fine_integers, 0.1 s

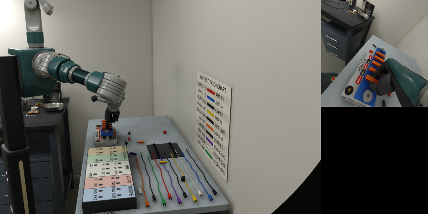R 344 -115 88, -16 9 -98, 50 86 0, 4, tips 16 33 124, 16 59 125, 7 45 63, -10 43 56, -22 42 51. Base. Camera -447 -1554 627, 61 75 -26, 78 -63 -1
34351,-11480,8752,-7728,-28626,-654,383,1576,3346,12415,1592,5935,12546,667,4524,6256,-1035,4304,5561,-2195,4201,5066,0,0,0

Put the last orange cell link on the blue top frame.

34347,-11494,8717,-7729,-28624,-648,598,1576,3146,12415,1592,6135,12546,662,4471,6276,-1010,4250,5578,-2136,4131,5079,-2,-3,0
